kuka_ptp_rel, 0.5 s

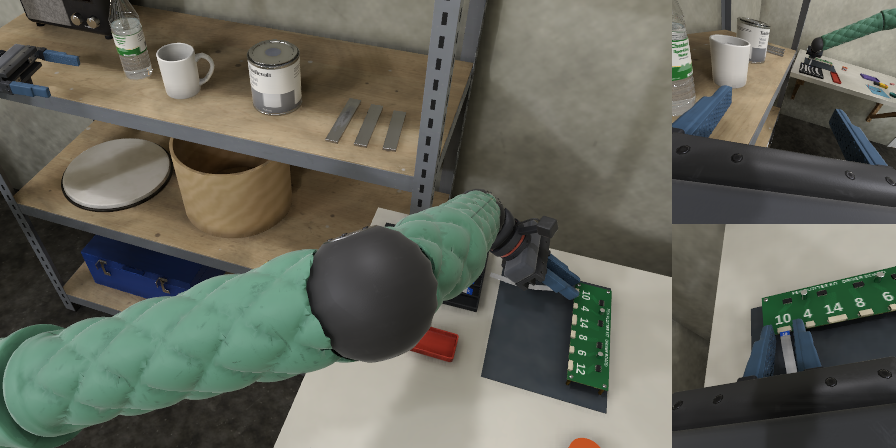R joints -15 122 -21 95 59 -69 -61, 583 -979 38, -5 -85 -52, -100 6 0, 21. L joints 51 41 -34 114 -64 49 -35, 728 66 187, 10 -99 -7, -100 -10 1, 110. Torso joints 468. Camera -126 -773 831, 67 20 -72, 28 -96 -1

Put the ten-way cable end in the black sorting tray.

R: PTP_REL {A1 -0.27, A2 -0.19, A3 0.10, A4 -0.28, A5 -0.02, A6 0.09, A7 -0.10}
R: GRIP(6.9)
